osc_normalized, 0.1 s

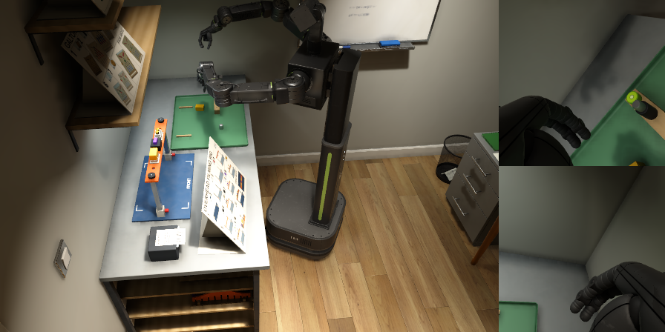R 677 -103 333, 2 28 -96, 100 -7 0, 24, tips 13 21 105, 20 57 105, 5 58 105, -8 33 55, -18 33 50. L 635 22 160, 19 10 -98, -48 88 -1, 43, tips 12 -12 104, 20 -67 106, 5 -67 105, -8 -34 55, -18 -33 50. Base. Camera -364 1662 1386, 30 -66 -69, -92 -40 -2

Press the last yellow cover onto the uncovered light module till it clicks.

[0.000, 0.000, 0.000, 0.000, 0.000, 0.000, 0.40, 0.000, 0.000, 0.000, 0.000, 0.000, 0.000, 0.000, 0.000, 0.000, 0.000, 0.000, 0.000, 0.000, 0.000, 0.000, 0.032, -0.002, -0.104, 0.008, -0.009, -0.040, -0.07, 0.000, 0.000, 0.000, 0.000, 0.000, 0.000, 0.000, 0.000, 0.000, 0.000, 0.000, 0.000, 0.000, 0.000, 0.000, 0.000, 0.000, 0.000]
